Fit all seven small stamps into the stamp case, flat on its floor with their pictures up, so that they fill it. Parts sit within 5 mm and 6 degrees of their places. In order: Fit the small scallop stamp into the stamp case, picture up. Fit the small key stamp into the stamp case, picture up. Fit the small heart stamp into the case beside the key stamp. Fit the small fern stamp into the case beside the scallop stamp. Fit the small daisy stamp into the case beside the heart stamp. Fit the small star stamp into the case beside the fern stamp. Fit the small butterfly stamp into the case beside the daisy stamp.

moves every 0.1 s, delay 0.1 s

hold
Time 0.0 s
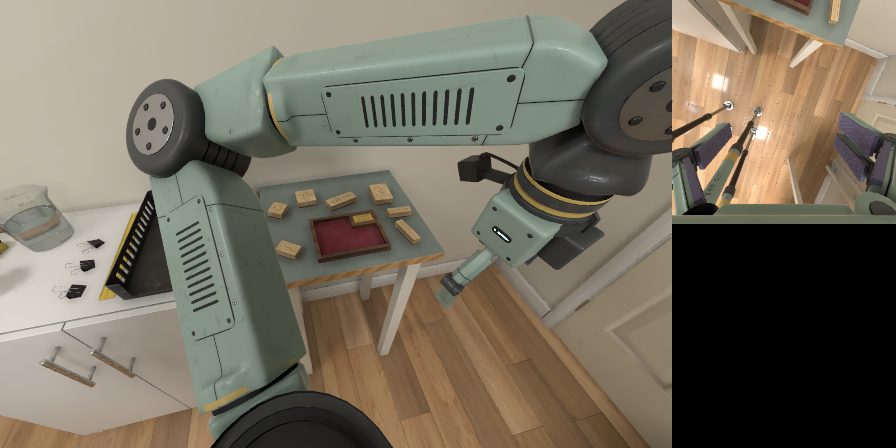C544 R547571299504599514586490549120e461534317

B504499500
B514495500
B521493500
B520493500
hold
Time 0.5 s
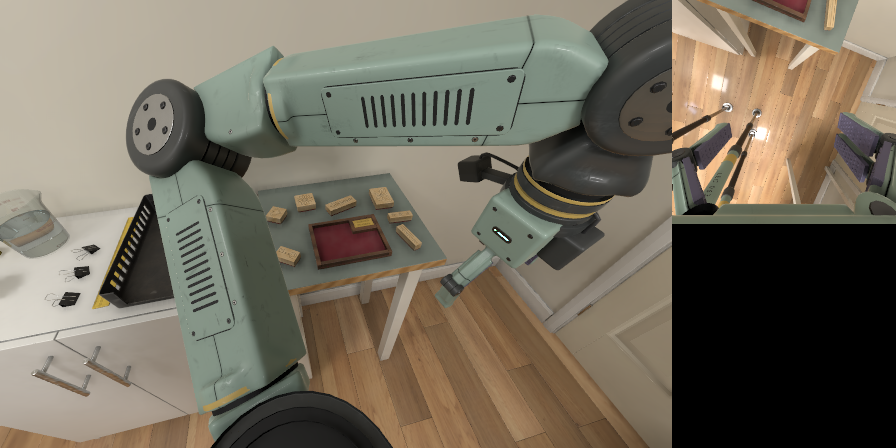C544 R547571299504599514586490550120e461534315

hold
hold
hold
hold
hold
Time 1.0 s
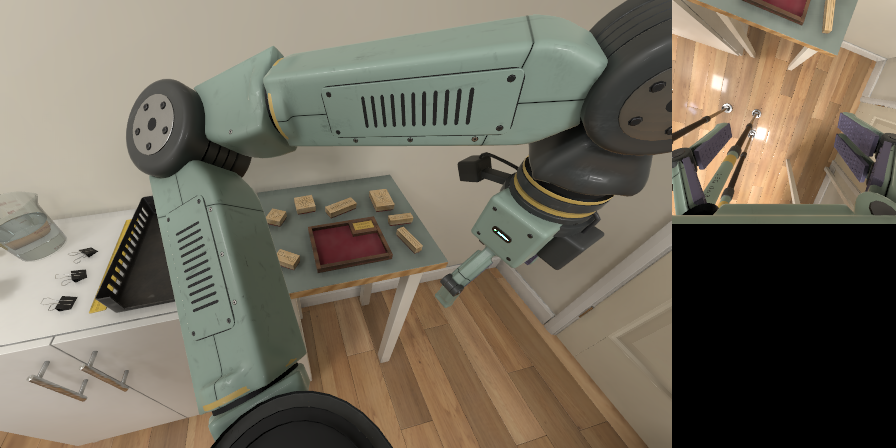C544 R547571299504599514586490549120e461534317

hold
hold
R500500503502500499460
R500500507505500498460
R501500515510500495460
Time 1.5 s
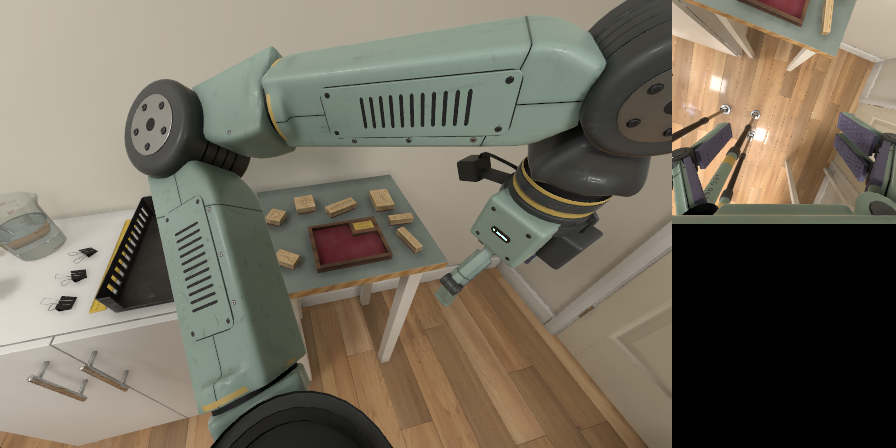C544 R547571300504599516586488549117e461534317

R501500524514501493460
R501499530516501493460
R501499533517501493460e484510497
R502499534517501492460e483513498
R501500534517500492460e482514498
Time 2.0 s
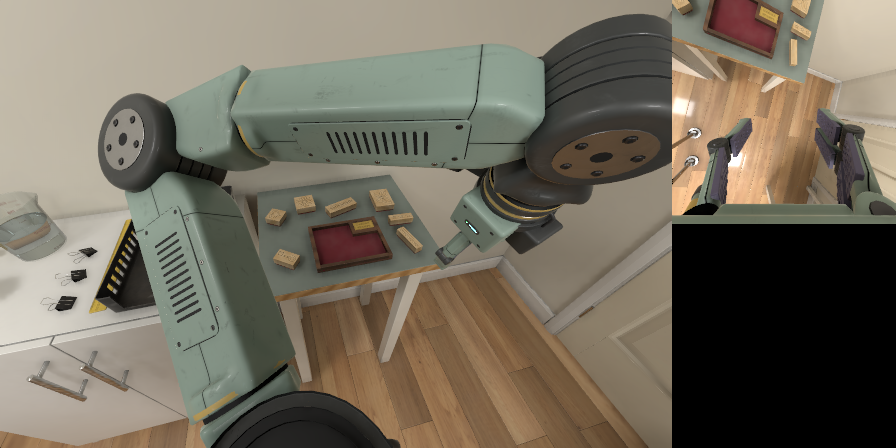C544 R547571314516590541584466542075e454536315

R501500534518500492466
R501501535517501492500
R501505534511501495500
R501512533
R501520533495500502500
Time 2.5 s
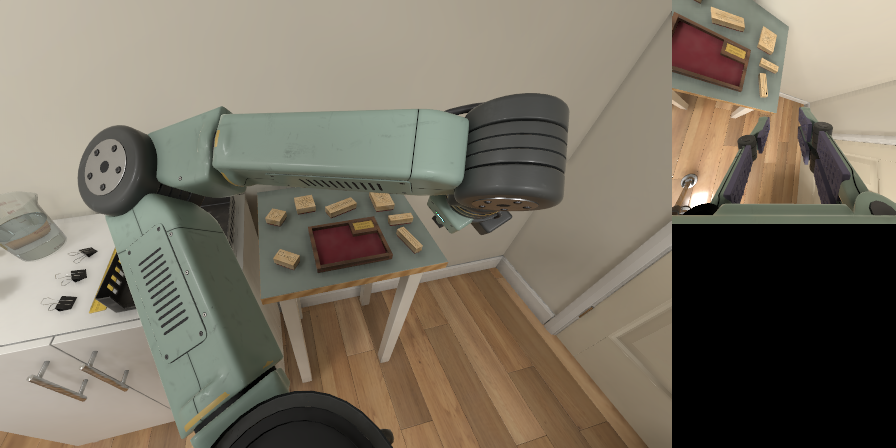C544 R548572332526575561579447530037e445544313

R500525532487501505500
R500530532484501507500
R500535532483500508500
R501537531482500508500e516518517
R500538531482500508500e520520518
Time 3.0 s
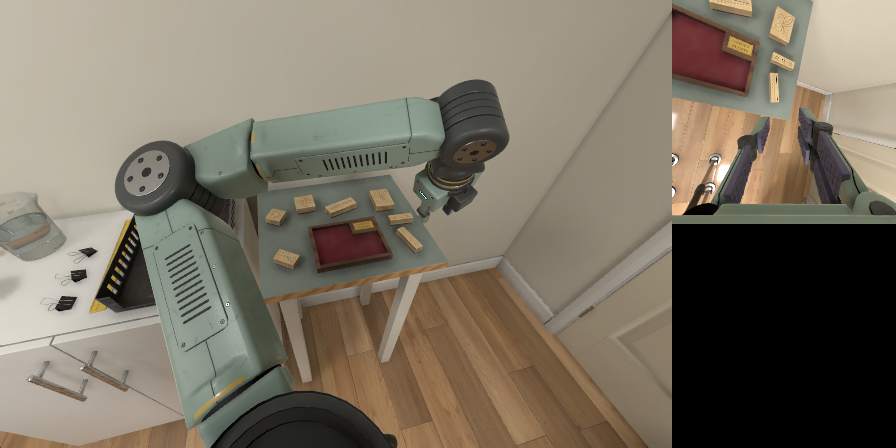C544 R548587349518590541584465541037e448551318

R500539531482501508500
R500538531483501508500
R500536529484500507500
R500533525485500507500
R500528517489500505500
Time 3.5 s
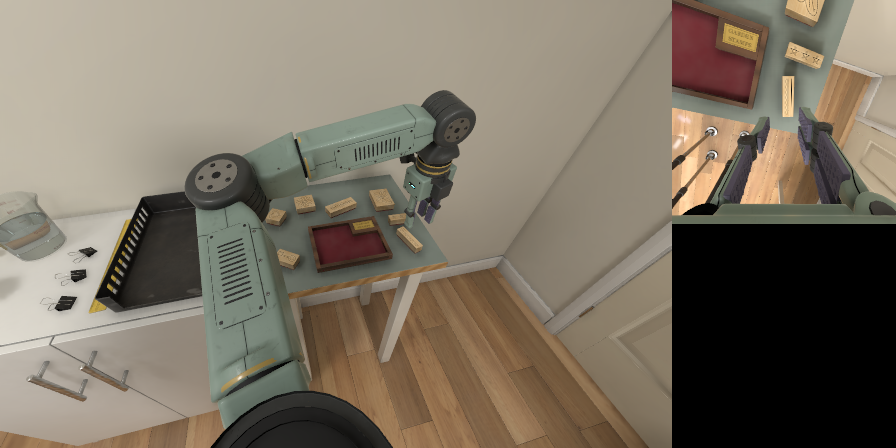C544 R548607366504600509588492547037e460561328

R500522509494500503500
R500516503497500501500
R501510501
R501505500
R500502499
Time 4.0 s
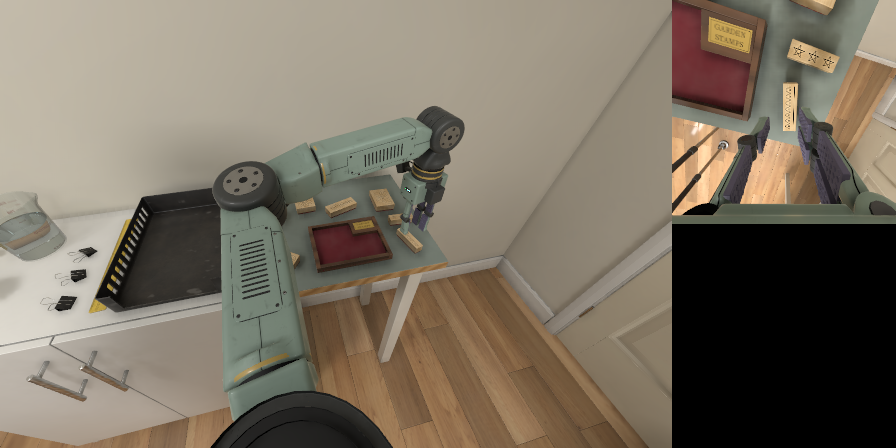C544 R548617369500600499588500547037e467566331

hold
hold
R501500501
R502501502
R503506504501500501500
R503512506
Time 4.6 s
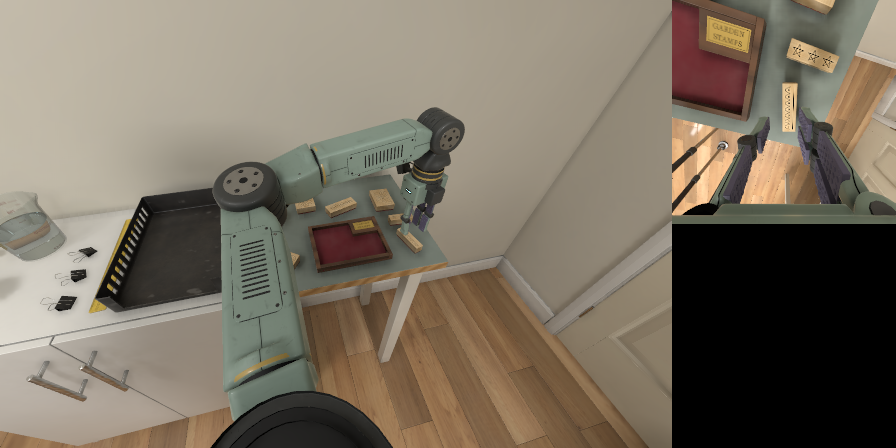C544 R548617369501600500588500547037e467566331

R502515505
R501516503
R501514501
R501512501
R500510500
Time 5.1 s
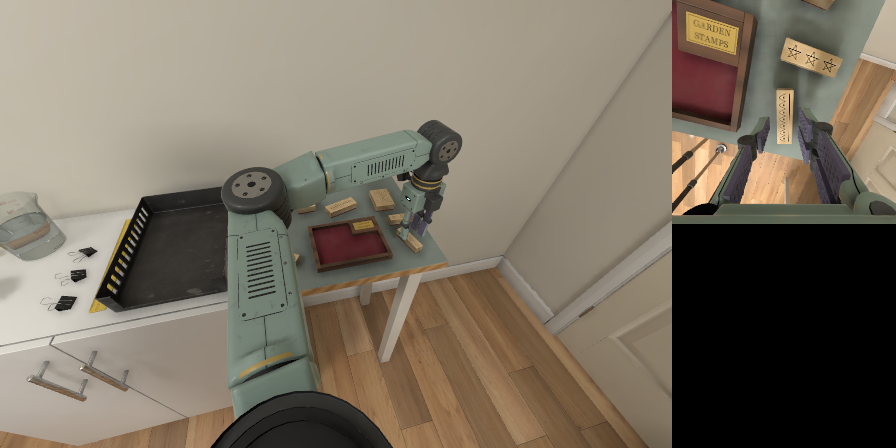C544 R550624371500600500588500547037e469569332

R499509500500501500491
R499506500
R500503500
hold
R500500500500500500489
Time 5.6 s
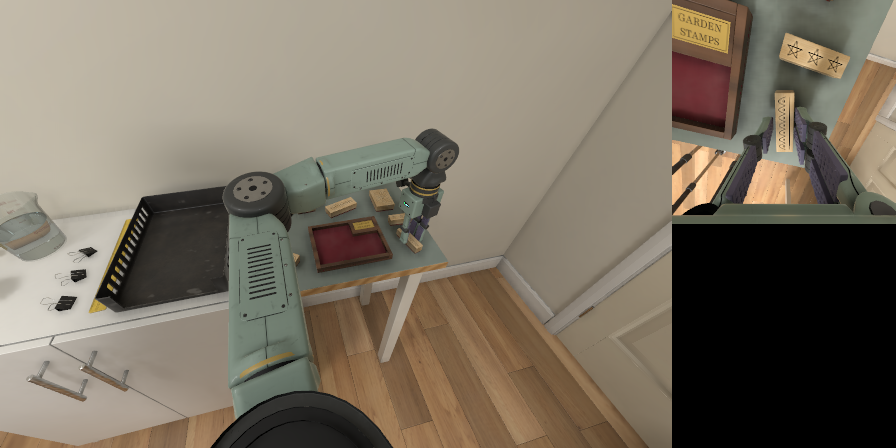C544 R549628371500600500589500547028e468571332

R500500500
hold
hold
hold
hold
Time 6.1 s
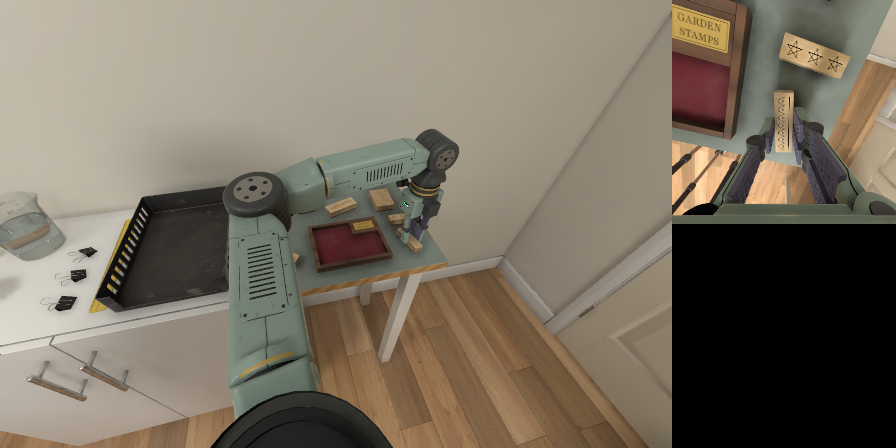C544 R549628371500600500589500547022e468571332

R500500500500500500492
hold
hold
hold
hold
R500495500500500500490
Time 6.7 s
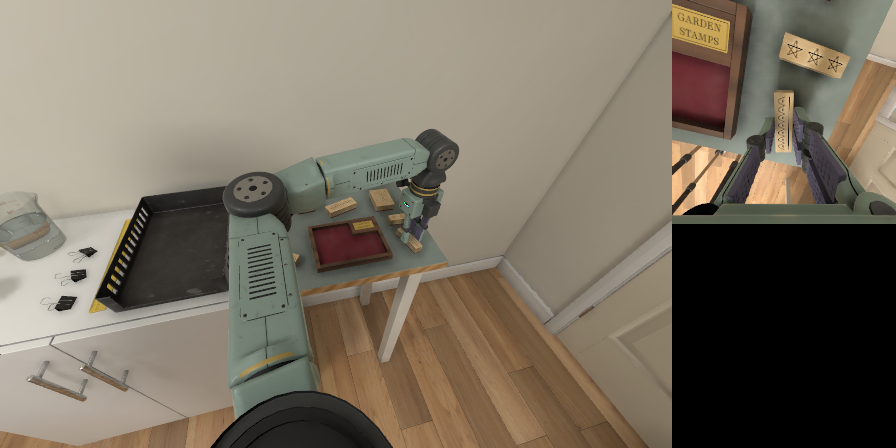C544 R549628371500600500589500547022e468571332

R500490500
R499484500500501500500
R497481499500503500500
R493483498500508500500
R490487496500513500500
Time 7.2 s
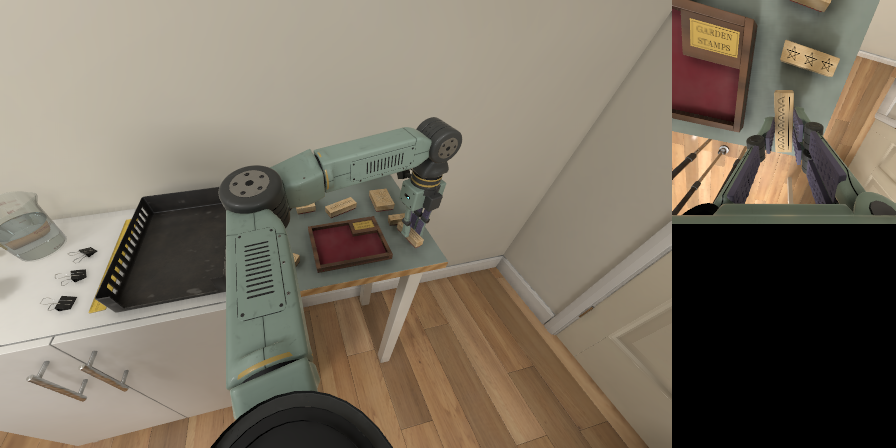C544 R549621371500600501590500544021e468568331

R487493495500517500500e487503496
R486498495500518500500e487504496
R485501494499519500500e486502495
R485500494499519501500e487502495
R485500495500519501500
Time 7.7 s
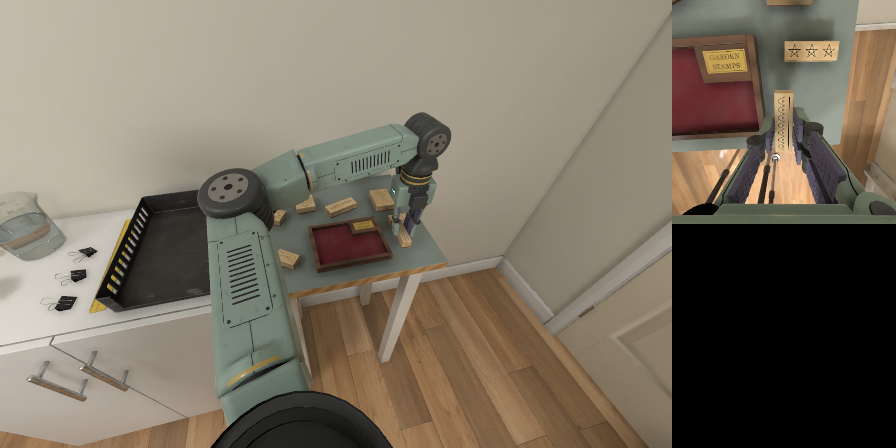C544 R541619368500600500599500513021e461568329

R485500495500519500500
R485500495499519500500
R485500495499519500500
R486500494500519500500
R485500494500518500500
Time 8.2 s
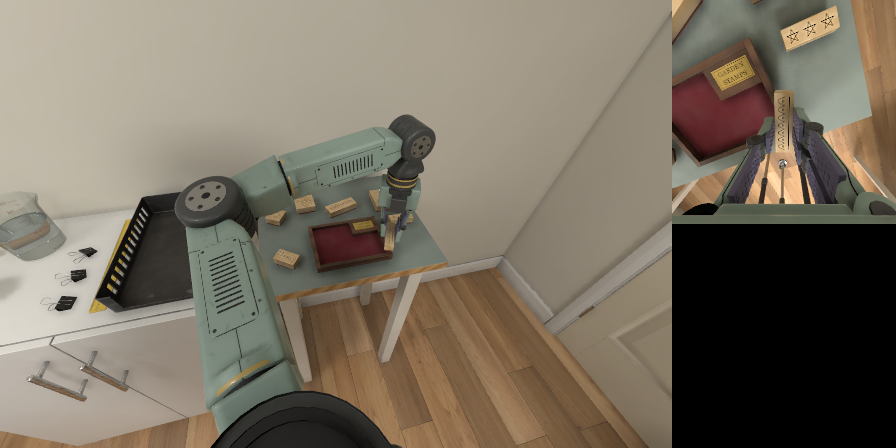C544 R533619366500600500597500478021e454569326

R485500495500519500500
R485500495499519500500
R485500495499519501500
R486500495500518501500
R485500494500519500500
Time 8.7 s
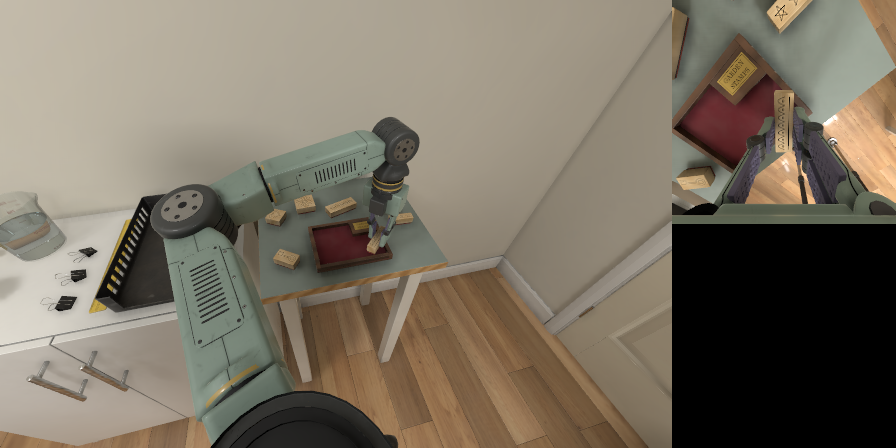C544 R526619363499600500584500445021e447570322

R485499494500519500500
R485499495500519500500
R485500495499519500500
R485501495499519500500e486494489
R485500495500518500500e488488489
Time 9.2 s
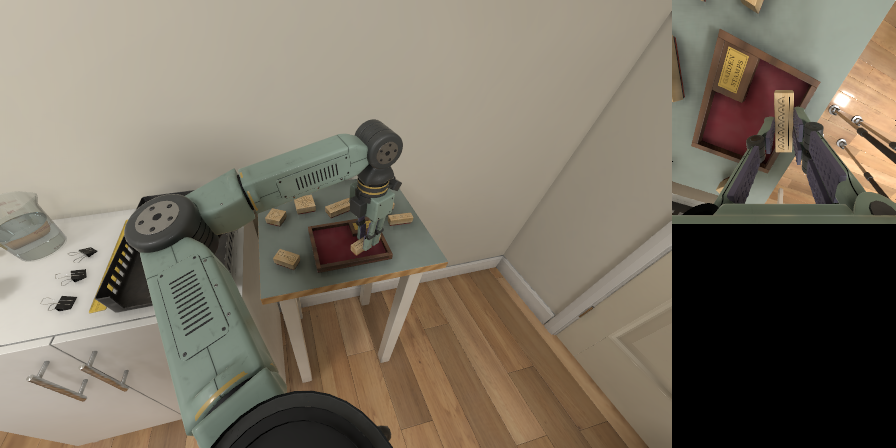C544 R518619360500600500559500420021e440572317

R486499494500518500500e488492489
R486500494500519500500e488502490
R486500495500518500500e488504490
R488500496499515500500
R491501497499510501500
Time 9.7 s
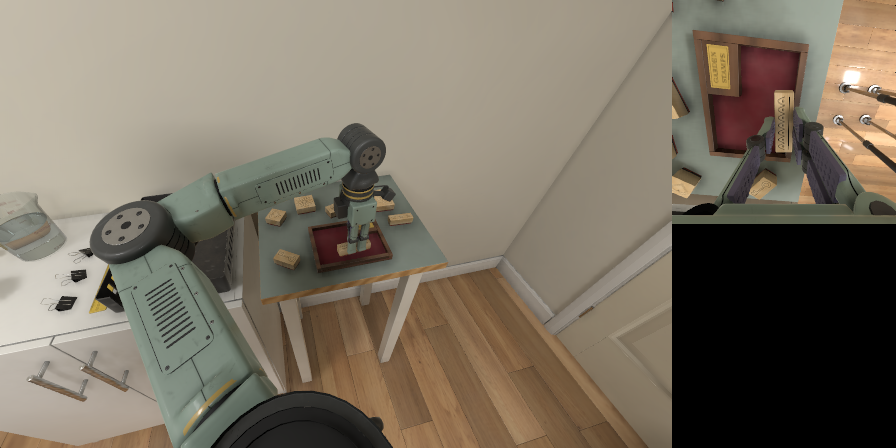C544 R510619357500600500530500405021e433570312

R495503499500506500500
R499505500
R500506500
R500505500
R500504500
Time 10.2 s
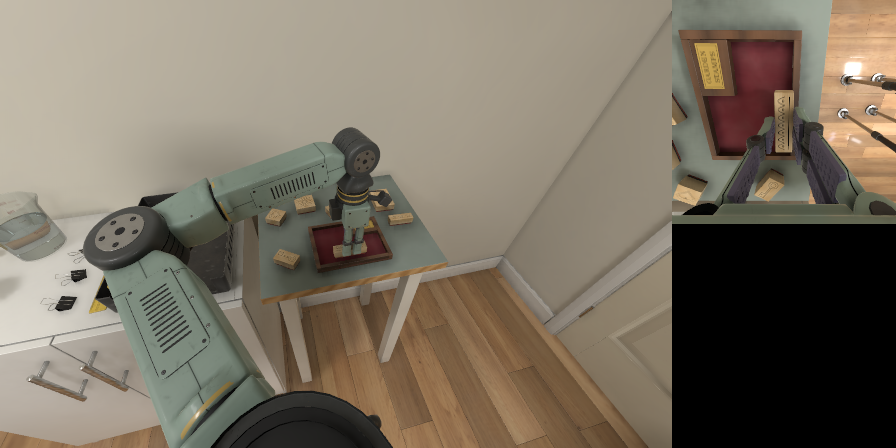C544 R508621357500600500522500403021e431571310

hold
hold
hold
R500502500
R499504500
R499508500
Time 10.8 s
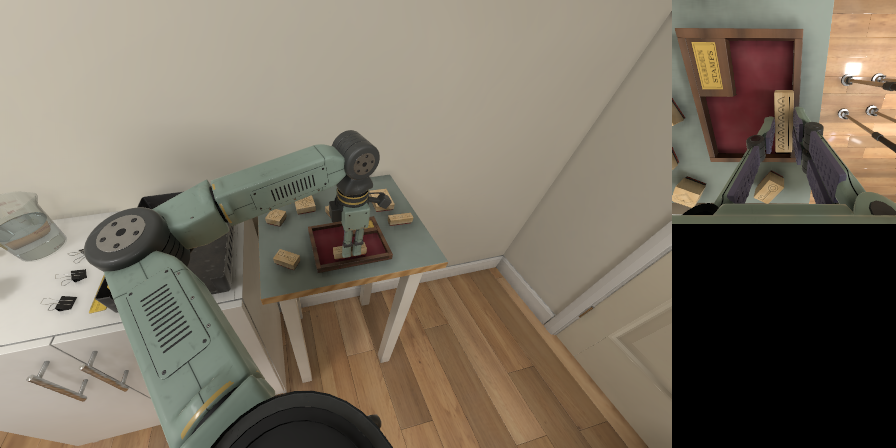C544 R508622357500600500523500403021e431572310

R500510500
R501509499
R500506499500500501510
R500503499500500501506
R500501500500500500500
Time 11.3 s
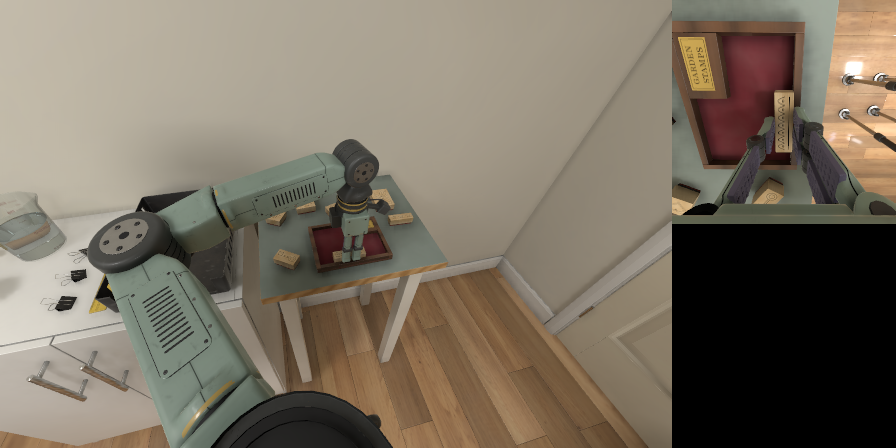C544 R508626356499600500523500403023e431574310

hold
hold
hold
R500495500
R499490500
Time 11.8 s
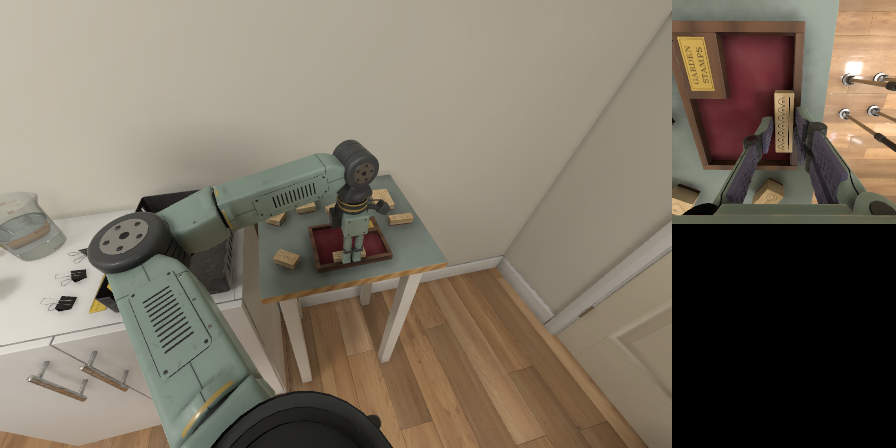C544 R508626356500600500523500403028e431574310

R497487500500502500500
R493488500500504500521
R484493499500507500500
R474497499500511500500
R467500499500514500500
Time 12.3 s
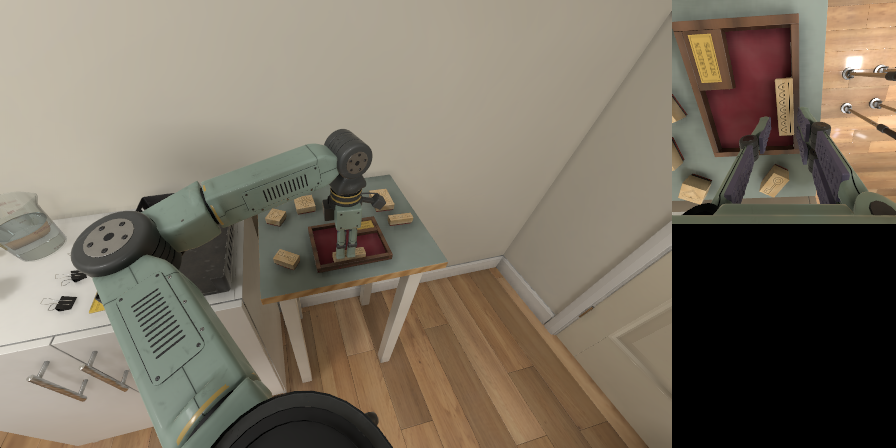C544 R503621356500600500515500401037e429571308

R464500499500516500500
R463500499500517500500
R463500499500516500500
R463500499500516500500
R463500499500517500500e485490474
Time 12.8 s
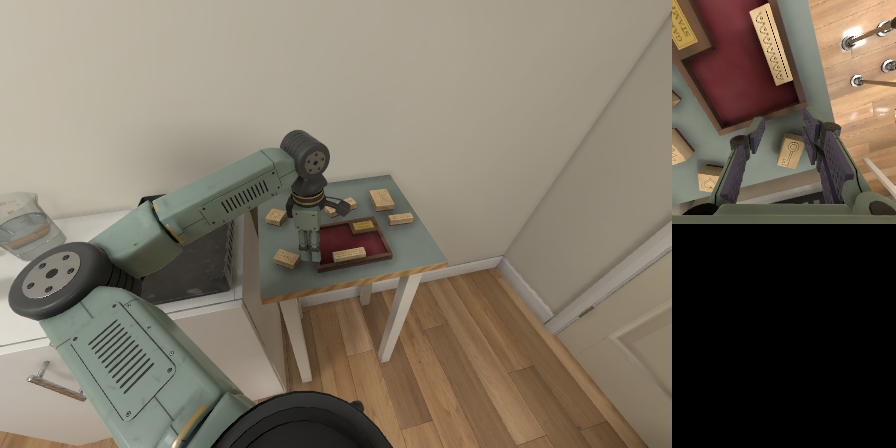C544 R484621356500600501485501401049e419573296

R466500499500515500500e488488477
R470500499500513501500
R480503499500509500500
R489507500500505500500
R496508500500502500500
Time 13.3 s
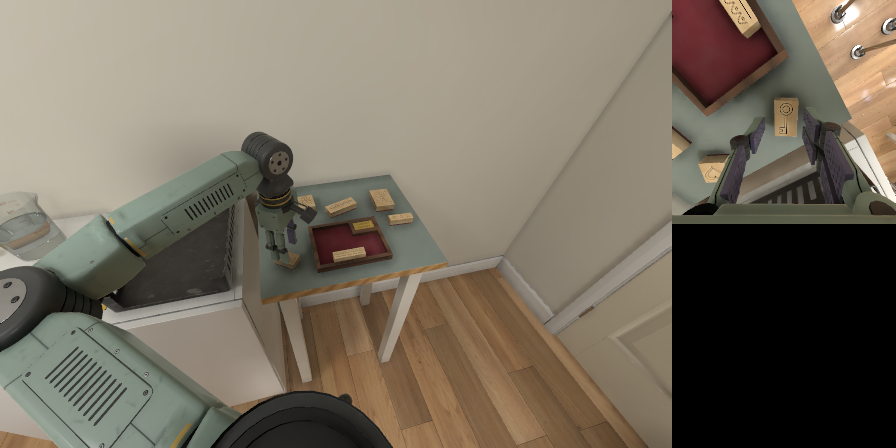C544 R469622355501600501463501407049e413571285

R499507500
R500504500
hold
hold
hold
R500504500500500501500
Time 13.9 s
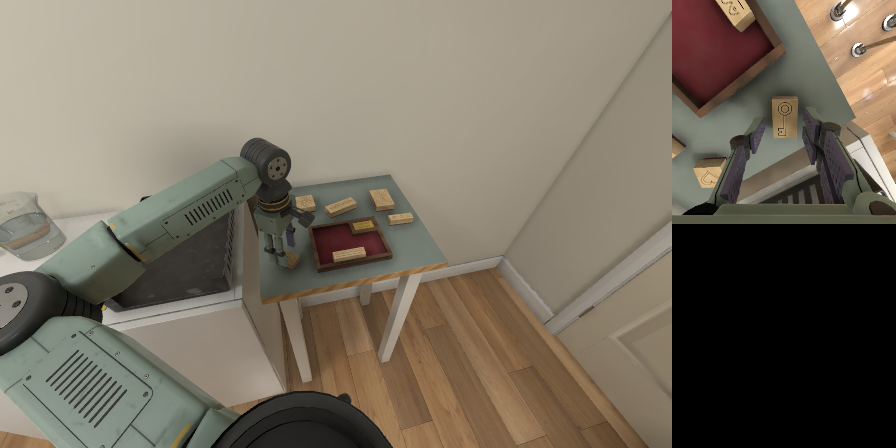C544 R468624355501600501462501408049e413573284

R500508499
R501510499
R500509499500500500491
R500507500
R500504500
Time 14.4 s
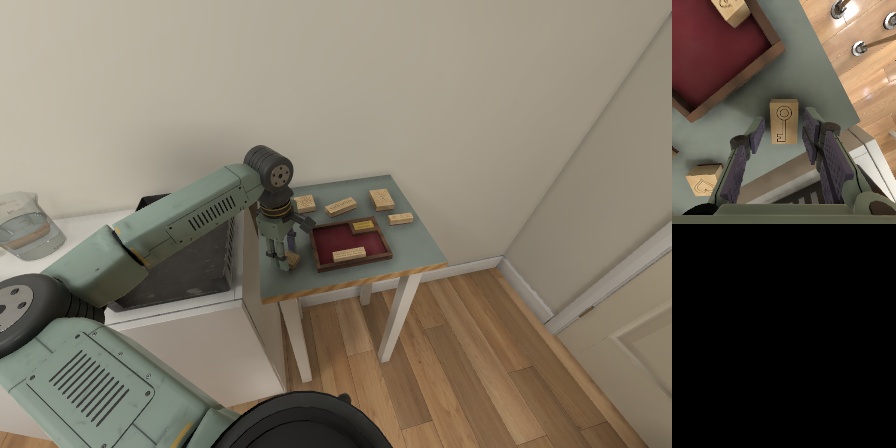C544 R468628355500600501462500408046e413574284

hold
hold
R500500500500500500489
hold
hold
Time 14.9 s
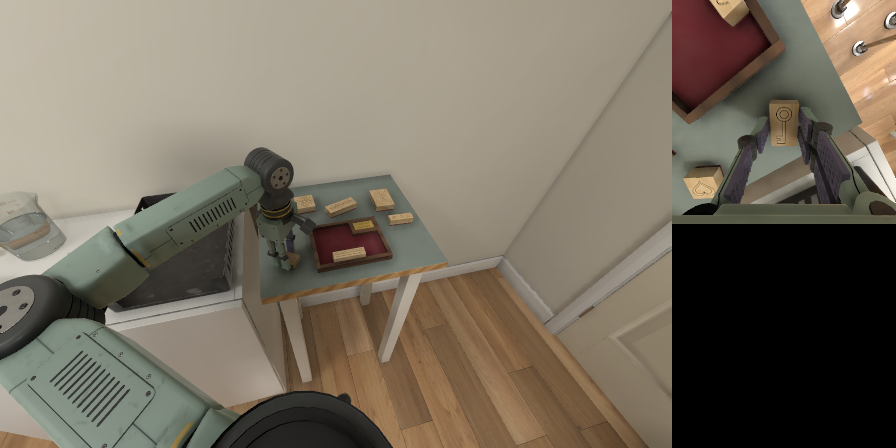C544 R469629355500600501462500408034e413575284

hold
hold
R500500500500500500492
hold
hold
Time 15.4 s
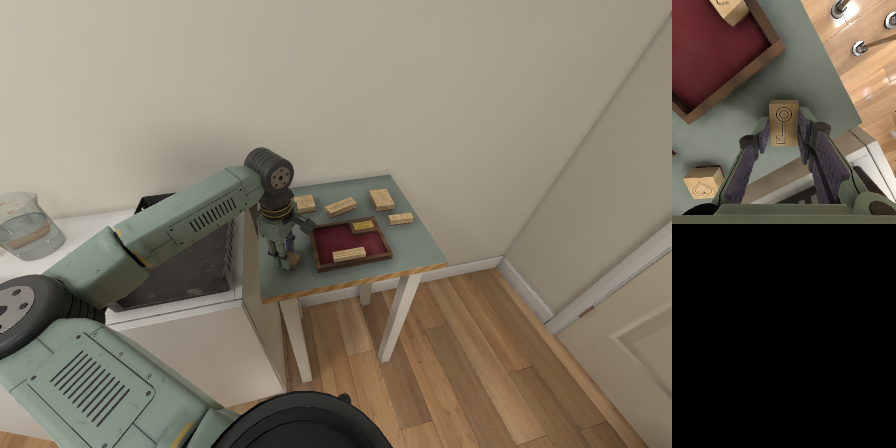C544 R469629355500600501462500408033e413575284

R500494500500500500490
R500488501
R502481502500499500500
R504478504499497500500
R510478510500493500500
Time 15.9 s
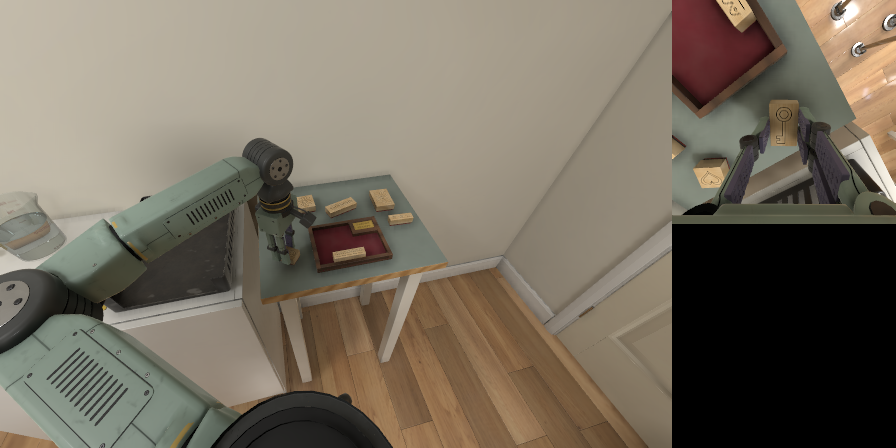C544 R469623355500600500463500407033e413573285

R515484515500488500500
R519492519500485500500
R521497521500484500500
R521500522500484500500
R521500523501483500500
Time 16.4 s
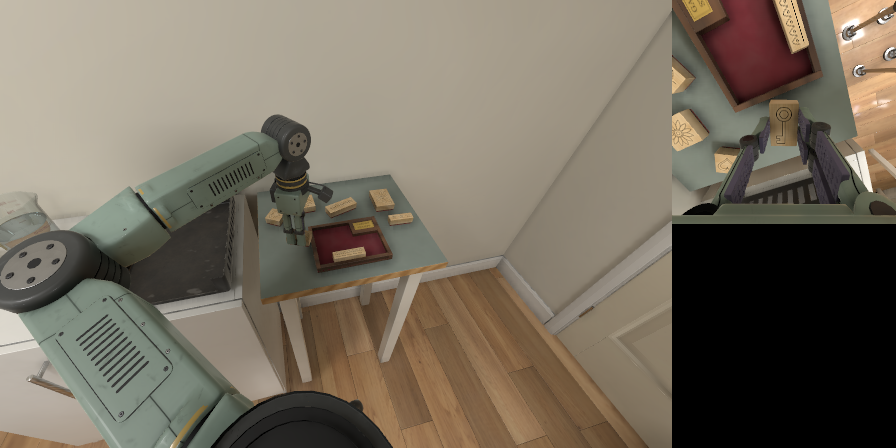C544 R478617364500600500486500401033e419567295

R521501522501483500500
R521500522501484500500
R520501520500485500500
R518503518500486500500
R512506512501490500500
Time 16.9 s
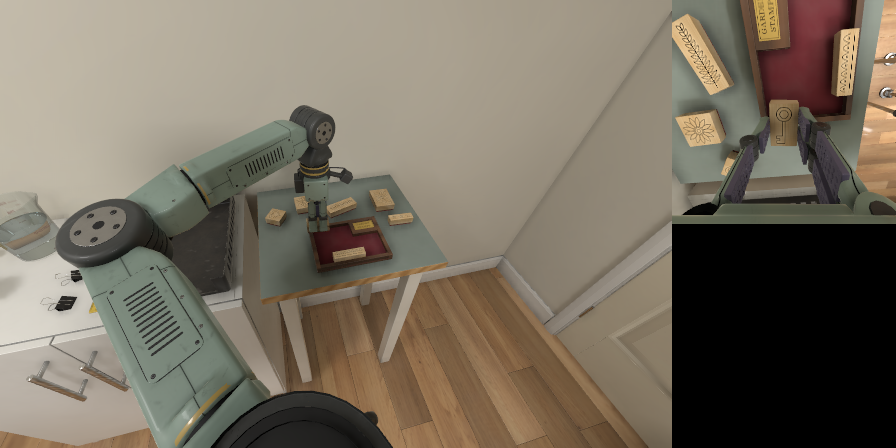C544 R489618376500600499516499401033e429565307

R505507506501495500500
R502508502
R501508501
R500507500
R500504500
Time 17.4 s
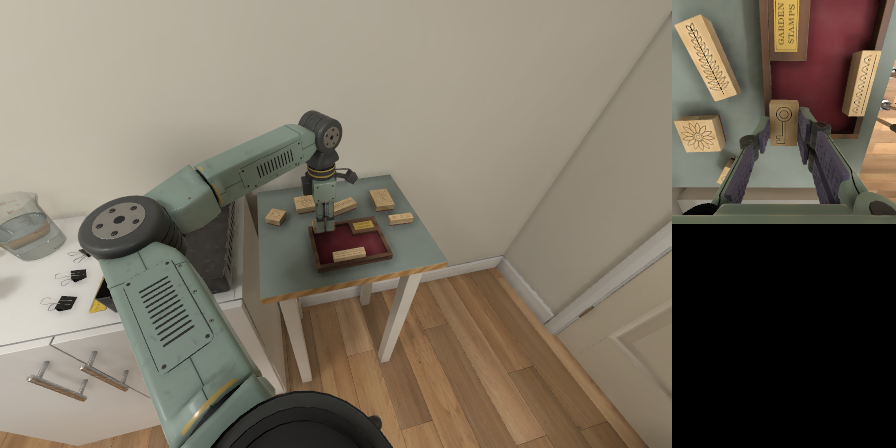C544 R491622378500600500523500403033e432567310

hold
R500500500
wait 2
R500501500
R499503500
R499507500
R500510500
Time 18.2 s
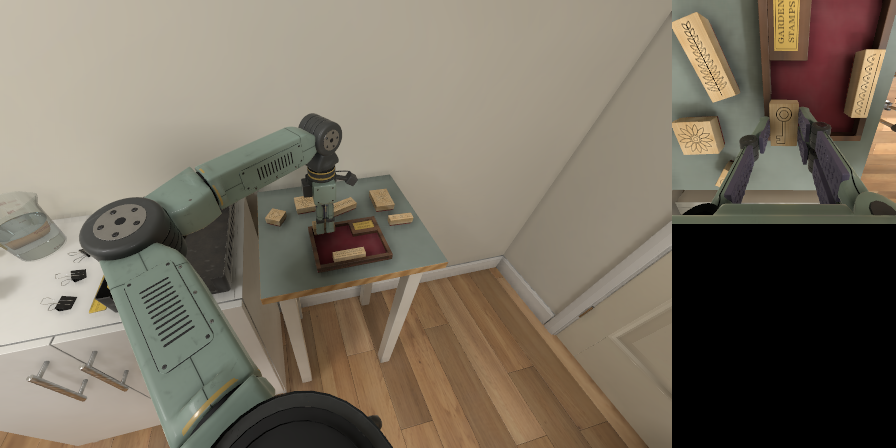C544 R491623378500600500522500403033e432568310

R500509500
R499506500501500500510
R499503500501500499506
hold
hold
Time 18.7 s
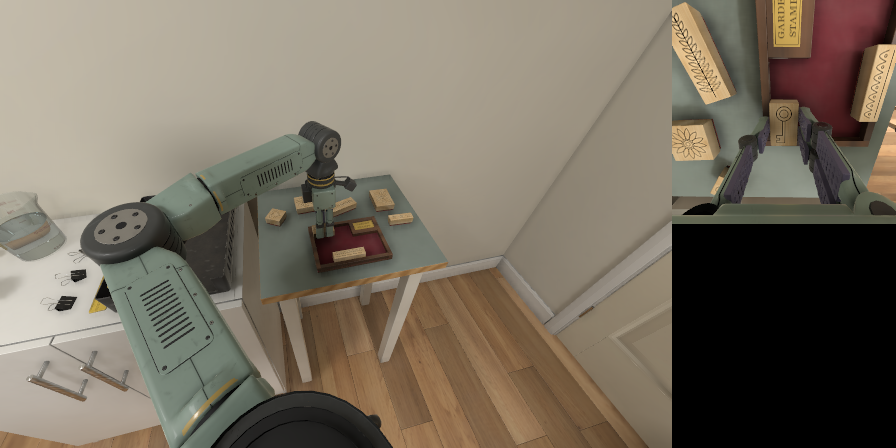C544 R491627378500600501522501403038e431569310

hold
hold
R500495500
R499490500
R497486502500502501500e501498501
R492487504500504500521e500498500
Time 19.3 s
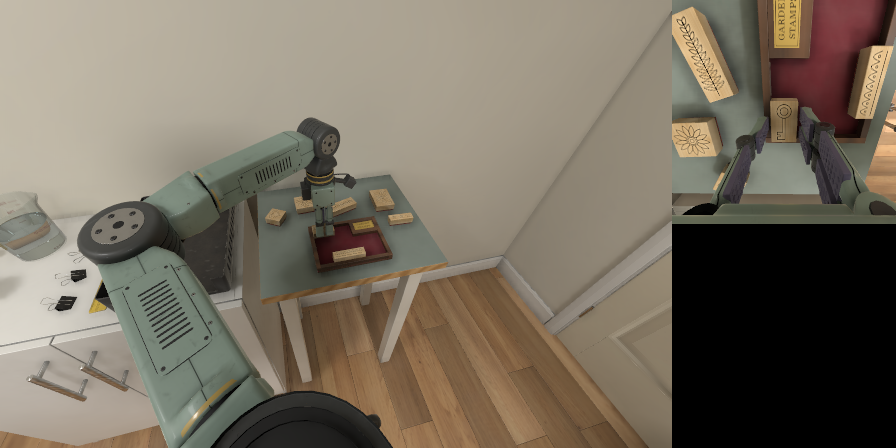C544 R491624378500600501522501402039e431569310

R482492509500508500500
R470497513500512500500
R464499516499515500500
R460500518500517500500
R459500519500518501500
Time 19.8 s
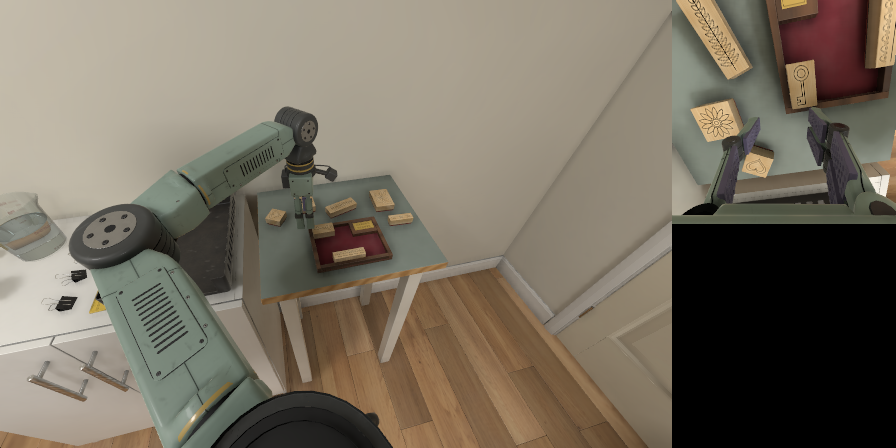C544 R477621385500600500502500400060e430569308

R458500519500518501500
R461500518500517501500
R466501515500515500500
R477503510500510500500
R487506506501505501500
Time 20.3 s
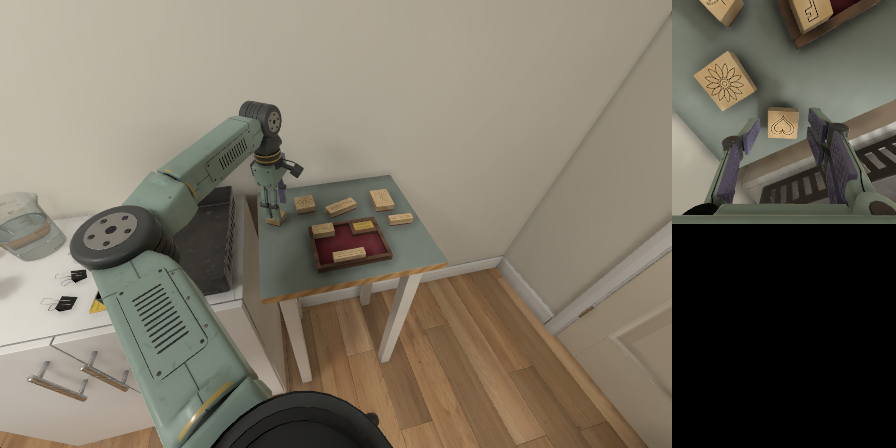C544 R457621394500600499472499404060e430569308

R496508503501502501500
R499508501
hold
hold
hold
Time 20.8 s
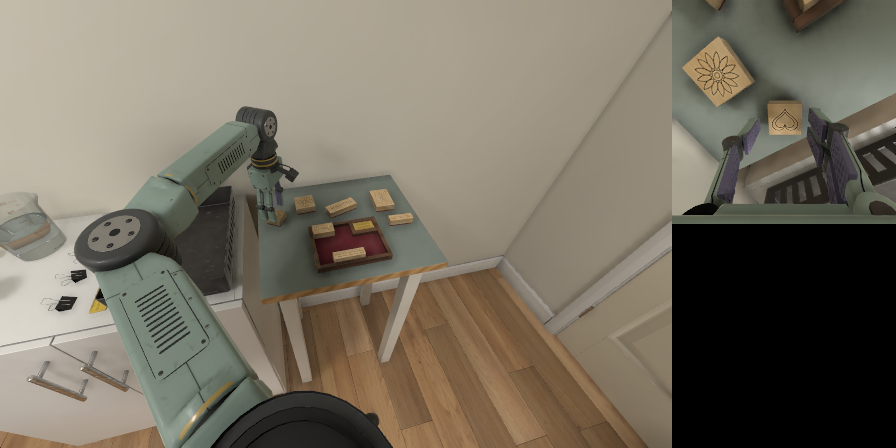C544 R455624395500600500470500405060e430571308

R500504499
R500508499501500500500
R500510499
R500509500500500500491
R500507500
R500504500
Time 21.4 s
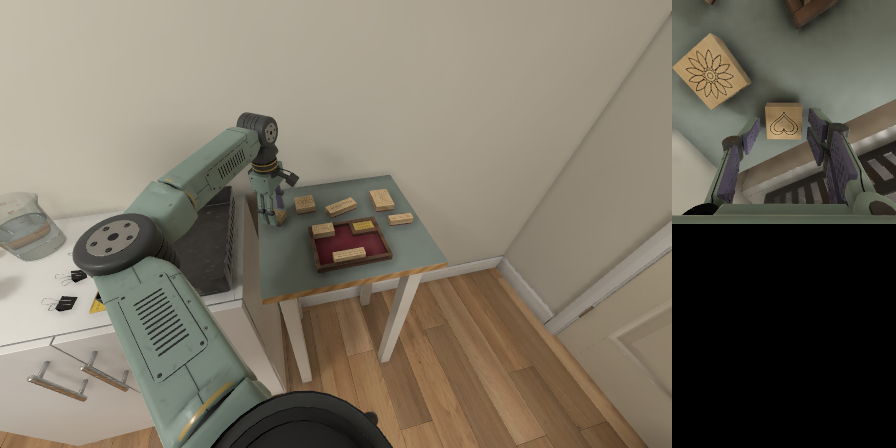C544 R455628394499600501470500405060e429573308

hold
R500500500
R500500500500500500489
hold
hold
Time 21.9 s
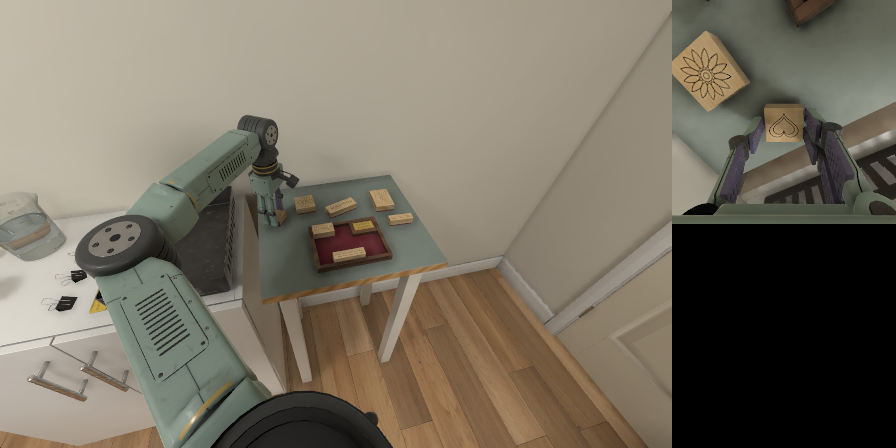C544 R455629394499600500470500405048e429573308

hold
hold
R500500500500500500492
hold
hold
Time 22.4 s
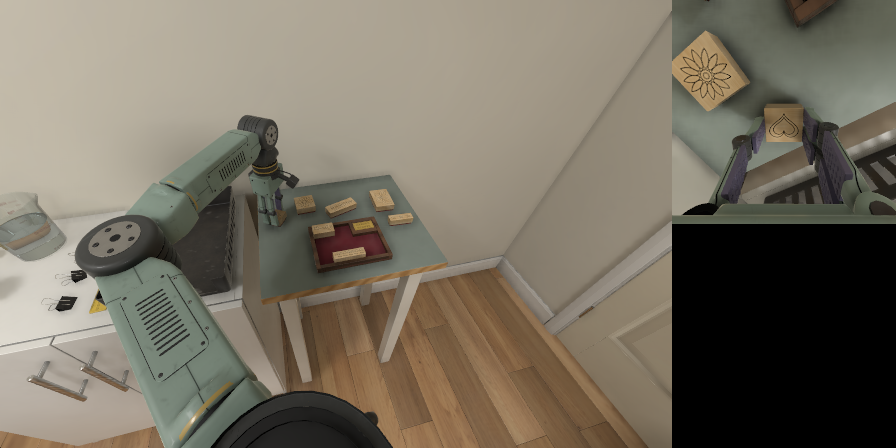C544 R455629394499600500470500405045e429573308

R500494500500500500490
R501488500
R504481499500499500500
R509477497500497500500
R520478494500494500500
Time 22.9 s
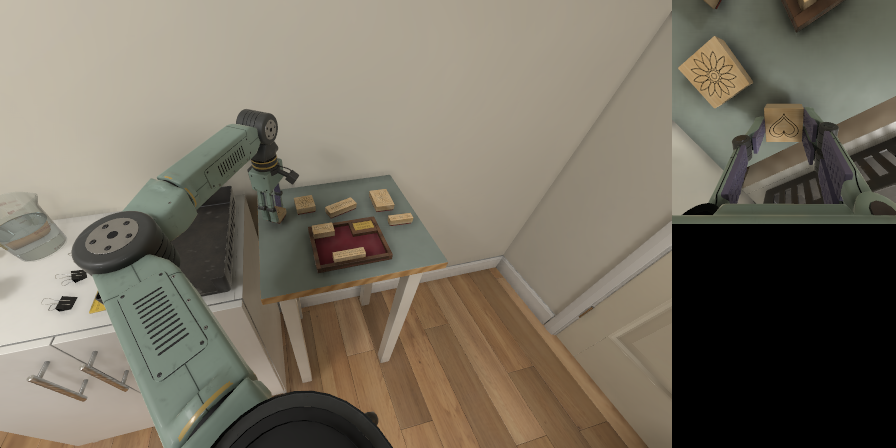C544 R456625394499600501470500405045e429571308

R532484491500490500500
R542492488500487499500
R544497487500486499500
R545500487500486499500
R546500487499486500500
